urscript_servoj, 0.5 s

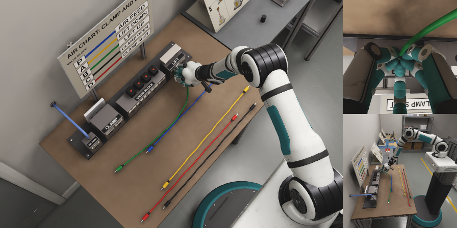R joints 26 69 89 -55 -26 -9, 708 -215 907, 67 7 -74, 53 64 55, 6, tips 0 -14 146, 14 -1 146, 6 6 143, -6 8 144, -8 -5 145. Torso joints 892. Base. Camera 240 367 2264, 25 -28 -93, -75 -66 0
servoj([0.4512, 1.1970, 1.5562, -0.9515, -0.4526, -0.1524])
rq_move(246)
set_thumb([0.000, -0.014, 0.146])
set_index([0.014, -0.001, 0.146])
set_middle([0.006, 0.006, 0.143])
set_ring([-0.006, 0.008, 0.144])
set_little([-0.008, -0.005, 0.145])
set_torso([0.892])
set_base([0.000, 0.000, 0.0000])

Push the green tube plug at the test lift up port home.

servoj([0.4425, 1.2128, 1.5190, -0.9748, -0.4427, -0.1205])
rq_move(255)
set_thumb([0.000, -0.007, 0.142])
set_index([0.004, -0.001, 0.141])
set_middle([0.003, 0.004, 0.141])
set_ring([-0.003, 0.004, 0.141])
set_little([-0.002, -0.001, 0.141])
set_base([0.000, 0.000, 0.0001])
